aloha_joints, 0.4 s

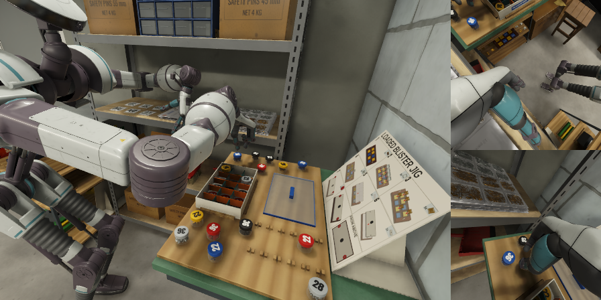R joints 107 21 -80 100 51 -73 56, 749 145 945, -2 4 -100, 91 42 0, 8, tips 21 38 153, 24 78 155, 8 54 93. L joints 57 77 -22 130 105 -104 20, 383 348 984, -73 14 -67, -51 53 67, 119, tips 21 14 152, 30 -130 154, 6 -130 154. Torso joints 409. Base. Camera 645 -735 1352, 3 90 -44, 100 -2 4
[0.990, 1.347, -0.389, 2.265, 1.839, -1.810, 0.341, 1.00, 0.021, 0.014, 0.152, 0.030, -0.130, 0.154, 0.006, -0.130, 0.154, 1.862, 0.372, -1.390, 1.753, 0.886, -1.282, 0.970, 0.07, 0.021, 0.038, 0.153, 0.024, 0.078, 0.155, 0.008, 0.054, 0.093, 0.409, 0.000, 0.000, 0.000]

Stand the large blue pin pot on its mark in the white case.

[0.991, 1.347, -0.388, 2.266, 1.840, -1.811, 0.341, 1.00, 0.021, 0.014, 0.152, 0.030, -0.130, 0.154, 0.006, -0.130, 0.154, 1.841, 0.337, -1.416, 1.745, 0.845, -1.275, 1.007, 0.10, 0.021, 0.036, 0.154, 0.023, 0.080, 0.155, 0.008, 0.055, 0.093, 0.408, 0.000, 0.000, 0.000]
